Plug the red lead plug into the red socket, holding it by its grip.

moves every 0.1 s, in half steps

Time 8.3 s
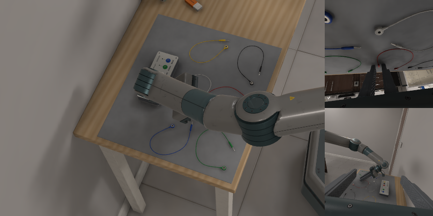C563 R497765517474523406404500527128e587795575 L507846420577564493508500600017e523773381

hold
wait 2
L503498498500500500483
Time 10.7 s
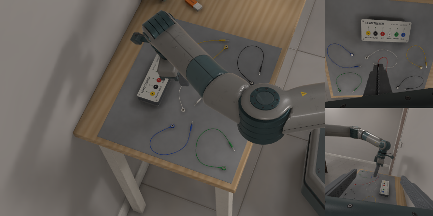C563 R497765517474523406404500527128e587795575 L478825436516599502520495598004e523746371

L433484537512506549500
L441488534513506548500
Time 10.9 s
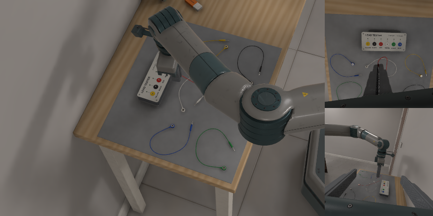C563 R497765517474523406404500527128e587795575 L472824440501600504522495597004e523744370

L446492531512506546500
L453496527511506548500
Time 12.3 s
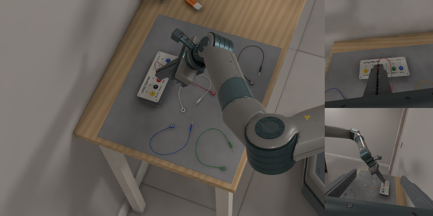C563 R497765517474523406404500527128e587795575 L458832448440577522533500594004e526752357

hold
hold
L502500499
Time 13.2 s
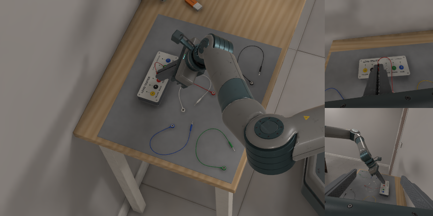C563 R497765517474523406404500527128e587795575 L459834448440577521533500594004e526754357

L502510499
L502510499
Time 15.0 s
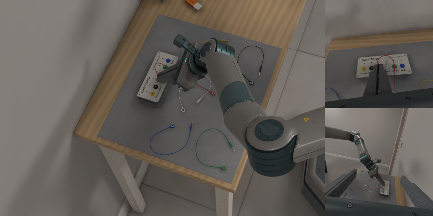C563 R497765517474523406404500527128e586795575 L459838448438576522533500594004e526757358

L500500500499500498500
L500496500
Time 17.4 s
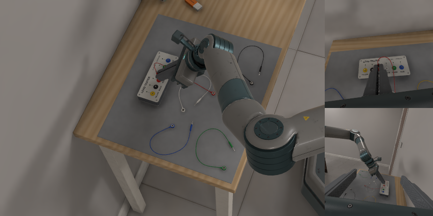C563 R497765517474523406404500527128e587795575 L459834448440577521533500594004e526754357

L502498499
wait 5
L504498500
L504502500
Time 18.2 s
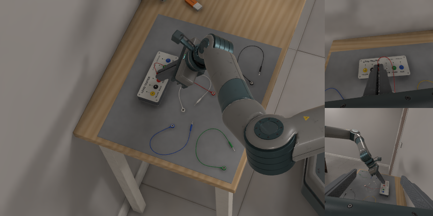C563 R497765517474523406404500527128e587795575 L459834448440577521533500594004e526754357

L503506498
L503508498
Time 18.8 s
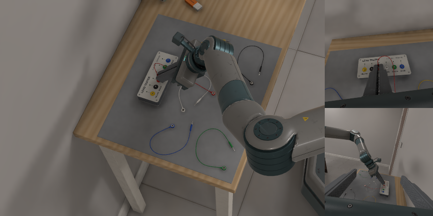C563 R497765517474523406404500527128e587795575 L458836448439577521533500594004e526756357

hold
hold
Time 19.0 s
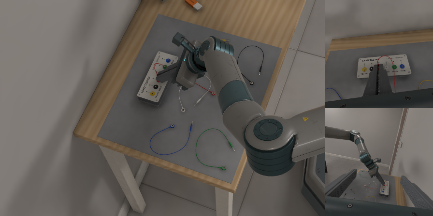C563 R497765517474523406404500527128e587795575 L458836448439576521533500594004e526756357

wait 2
L503504498
L503506498
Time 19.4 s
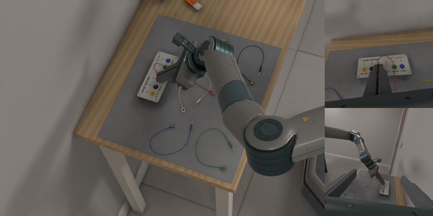C563 R497765517474523406404500527128e587795575 L458837448439576521533500594004e526756358

L503510498
L503512498
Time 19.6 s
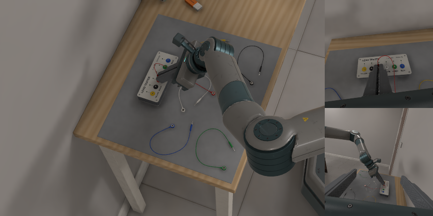C563 R497765517474523406404500527128e587795575 L459837448439576521533500594004e526756358

L503512498
L503514498
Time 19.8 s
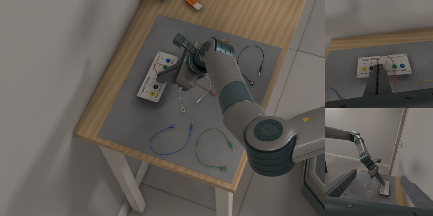C563 R497765517474523406404500527128e587795575 L459837448439576521533500594004e526757358

hold
hold
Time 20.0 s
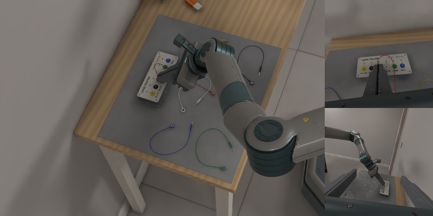C563 R497765517474523406404500527128e587795575 L459838448439576522533500594004e526757357

L502510499
hold
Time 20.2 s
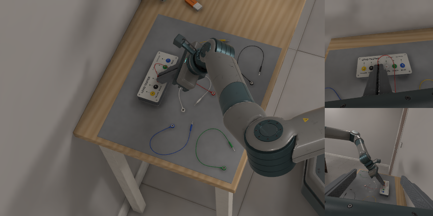C563 R497765517474523406404500527128e587795575 L459838448439576522533500594004e526757358

hold
hold
L502506499
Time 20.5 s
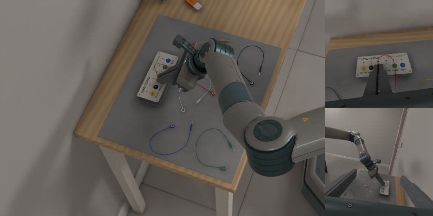C563 R497765517474523406404500527128e587795575 L459839448439576521533500594004e526757358

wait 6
L503504498
L503500498
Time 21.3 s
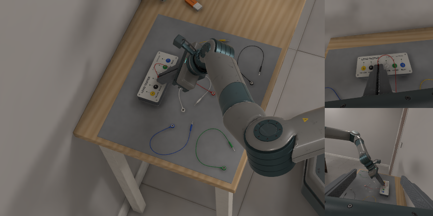C563 R497765517474523406404500527128e587795575 L459839448439576521533500594004e526758358

L502498499
L502496499
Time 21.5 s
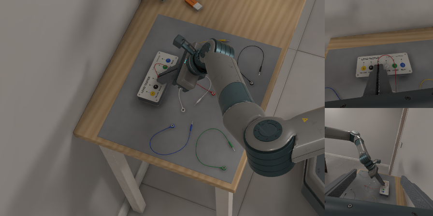C563 R497765517474523406404500527128e587795575 L459839448439576521533500594004e526758358

hold
hold
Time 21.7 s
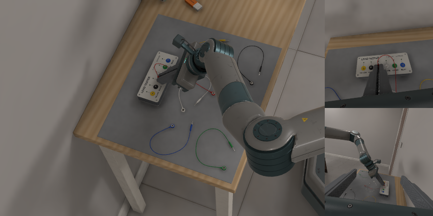C563 R497765517474523406404500527128e587795575 L459839448440577521533500594004e526757358

hold
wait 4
L502496499500500500522
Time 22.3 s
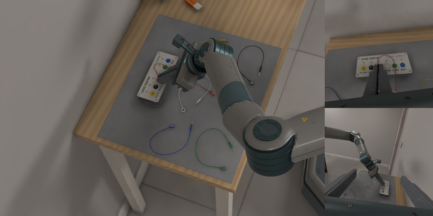C563 R497765517474523406404500527128e587795575 L459839448440577521533500594004e526757358

L503496498
L508492497
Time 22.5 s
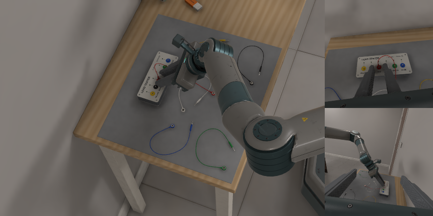C563 R497765517474523406404500527128e587795575 L459838448440577521533500594026e526757358

L513488494
L519476493
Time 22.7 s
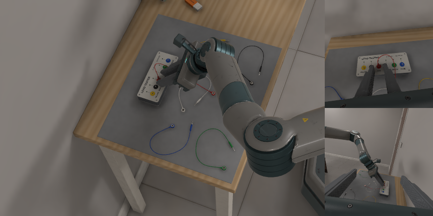C563 R497765517474523406404500527128e587795575 L460837447440577521533500594026e526757357

L523464491
L530448488
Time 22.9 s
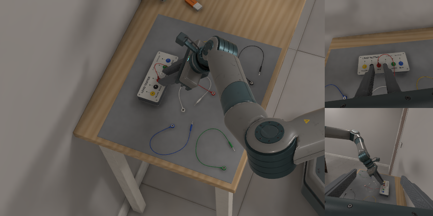C563 R497765517474523406404500527128e587795575 L462834447440577521533500594026e526755356

L537436487
L541428486
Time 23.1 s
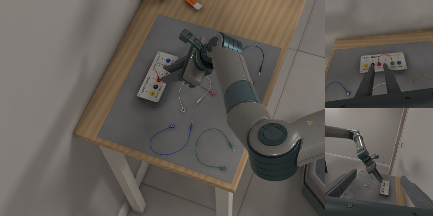C563 R497765517474523406404500527128e587795575 L465829446440577521533500594026e527752354

L538426486
L530436488500500500500e508456483
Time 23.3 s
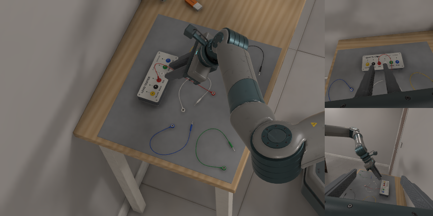C563 R497765517474523406404500527128e587795575 L468823445440577521533500594026e528749351

L522450494e505466490
L513470494
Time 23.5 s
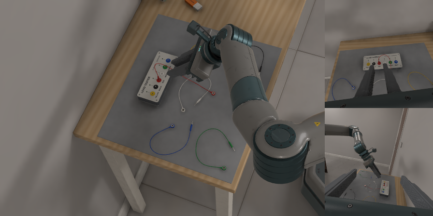C563 R497765517474523406404500527128e587795575 L469819444439577522533500594026e529745350

L507484496
hold
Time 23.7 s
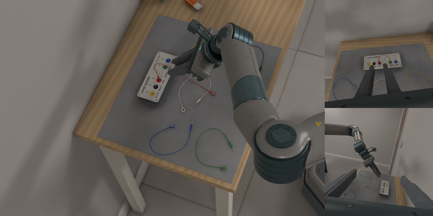C563 R497765517474523406404500527128e587795575 L470818444440577521533500594026e529744349

hold
hold
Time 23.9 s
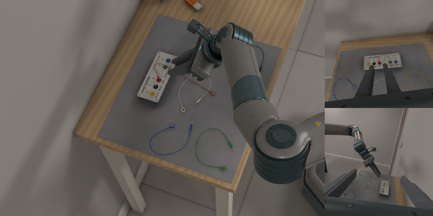C563 R497765517474523406404500527128e587795575 L470818444440577521533500594026e529744349

hold
hold
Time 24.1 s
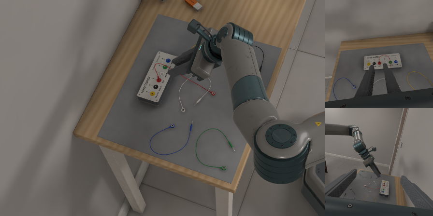C563 R497765517474523406404500527128e587795575 L470818444440577521533500594026e529744349

hold
hold
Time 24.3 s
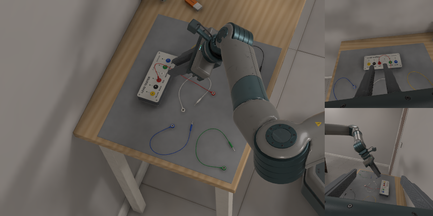C563 R497765517474523406404500527128e587795575 L470818444440577521533500594026e529744349

hold
hold
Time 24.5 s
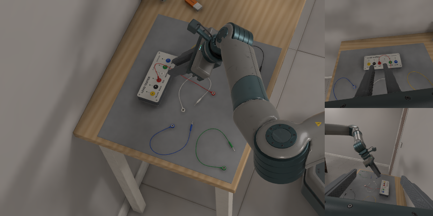C563 R497765517474523406404500527128e587795575 L470818444440577521533500594026e529744349

done
